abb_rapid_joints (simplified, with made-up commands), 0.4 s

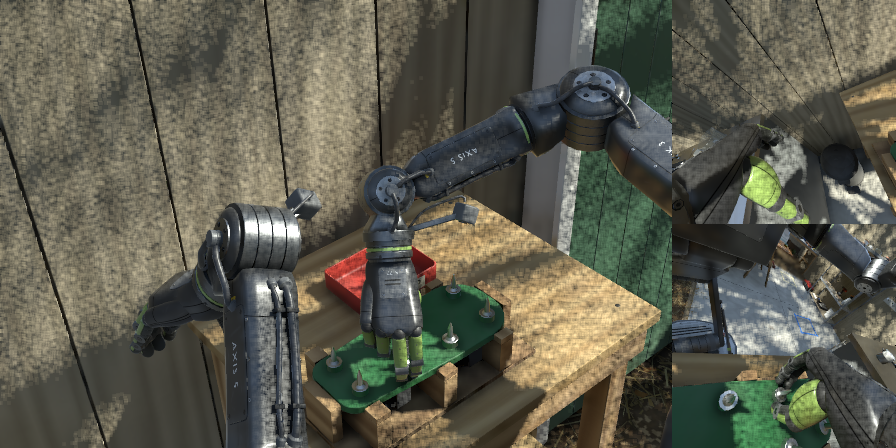R joints 108 25 -113 83 -34 68 100, 439 -39 88, -1 0 -100, -53 85 0, 24, tips 14 26 124, 24 65 125, 6 66 125, -10 43 56, -22 41 52. L joints 91 38 -54 93 63 -102 43, 549 203 258, 0 0 -100, -100 0 0, 96, tips 15 12 123, 21 -106 124, 4 -106 125, -13 -107 122, -28 -104 102. Torso joints 347. Base. Camera 32 691 918, 46 -67 -59, -85 -53 -6
T_ROB_R: MoveAbsJ [107.6,24.5,-112.8,83.2,-34.4,67.5,100.0], v10, fine, tool0;
T_ROB_R: g_MoveTo 24.4;
T_ROB_R: Set_thumb [14.0,25.9,124.1];
T_ROB_R: Set_index [23.7,65.1,125.2];
T_ROB_R: Set_middle [6.3,65.6,124.7];
T_ROB_R: Set_ring [-10.5,42.6,56.4];
T_ROB_R: Set_little [-22.1,41.2,51.6];
T_ROB_L: MoveAbsJ [91.3,38.5,-54.1,92.6,62.6,-101.7,42.5], v10, fine, tool0;
T_ROB_L: g_MoveTo 96.0;
T_ROB_L: Set_thumb [15.0,12.0,123.1];
T_ROB_L: Set_index [21.1,-105.6,124.2];
T_ROB_L: Set_middle [4.0,-106.2,125.3];
T_ROB_L: Set_ring [-12.6,-106.9,121.5];
T_ROB_L: Set_little [-28.2,-104.4,102.2];
Set_torso [347.3];
Set_base [0.0,0.0,0.0];

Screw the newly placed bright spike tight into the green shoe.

T_ROB_R: MoveAbsJ [102.7,8.9,-108.8,62.9,-38.6,101.1,59.9], v300, fine, tool0;
T_ROB_R: g_MoveTo 31.3;
T_ROB_R: Set_thumb [14.9,22.9,124.2];
T_ROB_R: Set_index [23.8,69.8,125.1];
T_ROB_R: Set_middle [6.3,69.6,124.7];
T_ROB_R: Set_ring [-10.5,40.6,63.4];
T_ROB_R: Set_little [-22.1,40.1,57.6];
Set_base [-0.1,-0.1,0.0];
